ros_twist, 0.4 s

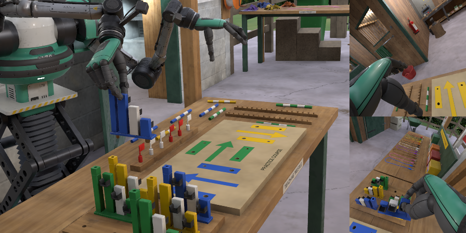R 678 -151 1083, 38 5 -92, 19 -98 2, 0, tips 15 37 123, 17 57 125, 7 45 63, -10 43 56, -22 42 51. L 570 399 1090, 36 23 -90, -74 -52 -43, 96, tips 15 12 123, 21 -106 124, 4 -106 125, -13 -107 122, -28 -104 102. Base. Camera 1493 -816 1345, -67 68 -30, 73 68 -6

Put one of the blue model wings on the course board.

right_twist: {linear: {x: -0.039, y: 0.150, z: -0.151}, angular: {x: 0.02, y: -0.02, z: 0.00}}
right_gripper: {position: 0.000}
right_thumb: {thumb_x: 0.000, thumb_y: 0.000, thumb_z: 0.000}
right_index: {index_x: 0.000, index_y: 0.000, index_z: 0.000}
right_middle: {middle_x: 0.000, middle_y: 0.000, middle_z: 0.000}
right_ring: {ring_x: 0.000, ring_y: 0.000, ring_z: 0.000}
right_little: {little_x: 0.000, little_y: 0.000, little_z: 0.000}
left_twist: {linear: {x: 0.000, y: 0.000, z: 0.000}, angular: {x: 0.00, y: 0.00, z: 0.00}}
left_gripper: {position: 0.096}
left_thumb: {thumb_x: 0.000, thumb_y: 0.000, thumb_z: 0.000}
left_index: {index_x: 0.000, index_y: 0.000, index_z: 0.000}
left_middle: {middle_x: 0.000, middle_y: 0.000, middle_z: 0.000}
left_ring: {ring_x: 0.000, ring_y: 0.000, ring_z: 0.000}
left_little: {little_x: 0.000, little_y: 0.000, little_z: 0.000}
cmd_vel: {linear: {x: 0.000, y: 0.000}, angular: {z: 0.000}}
